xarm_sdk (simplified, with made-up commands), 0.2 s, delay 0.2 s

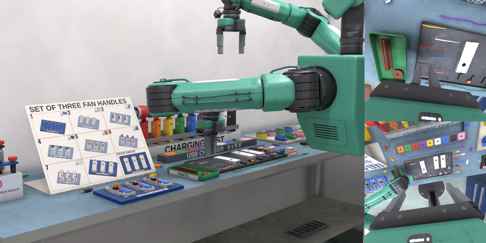R 536 35 1235, 0 0 -100, 0 -100 0, 110. L 501 181 867, -1 0 -100, 1 -100 0, 18. Base. Camera -766 1495 1255, 73 -67 -15, -68 -73 0
right.set_servo_cartesian([535.9, 35.4, 1235.4, 179.9, 0.1, 0.0])
right.set_gripper_position(850)
left.set_servo_cartesian([500.8, 180.8, 867.1, 180.0, 0.3, 0.5])
left.set_gripper_position(136)
base.move(0.0, 0.0, 0.0)

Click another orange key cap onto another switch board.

right.set_servo_cartesian([536.0, 35.2, 1235.5, 179.9, 0.1, 0.0])
left.set_servo_cartesian([507.5, 75.5, 866.7, 179.8, 0.3, 0.4])
base.move(0.1, 0.1, 0.0)
